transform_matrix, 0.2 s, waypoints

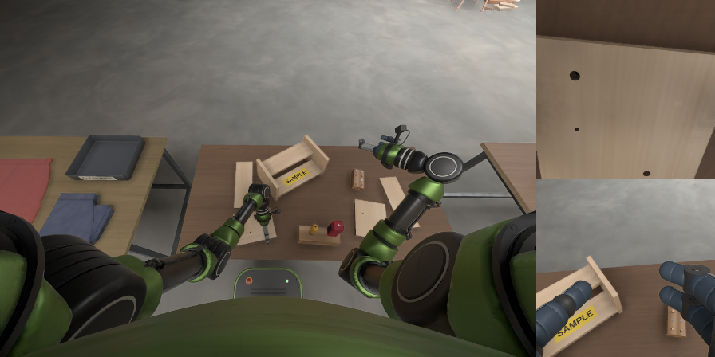R 553 -370 474, 85 0 -53, 0 -100 0, 56, tips 0 -37 145, 12 36 147, -12 36 147. L 394 22 25, 0 0 -100, -98 -21 0, 126, tips 0 97 131, 12 -96 133, -12 -96 133. Base. Head 0 60. Camera 100 -2 1005, 50 0 -87, 0 -100 0
right matrix: 0.527 0.001 0.850 0.553 -0.002 -1.000 0.003 -0.370 0.850 -0.003 -0.527 0.474; gripper: 0.056; thumb: 0.000 -0.037 0.145; index: 0.012 0.036 0.147; middle: -0.012 0.036 0.147
left matrix: 0.206 -0.978 -0.004 0.394 -0.978 -0.206 -0.003 0.022 0.002 0.004 -1.000 0.025; gripper: 0.126; thumb: 0.000 0.097 0.131; index: 0.012 -0.096 0.133; middle: -0.012 -0.096 0.133
base: 0.000 0.000 0.000
head: 0.000 1.050

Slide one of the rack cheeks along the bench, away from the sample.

right matrix: 0.527 0.001 0.850 0.553 -0.001 -1.000 0.002 -0.370 0.850 -0.002 -0.527 0.475; index: 0.012 0.037 0.147; middle: -0.012 0.037 0.147
left matrix: 0.207 -0.978 -0.003 0.394 -0.978 -0.206 -0.005 0.022 0.004 0.004 -1.000 0.008
head: -0.002 1.051
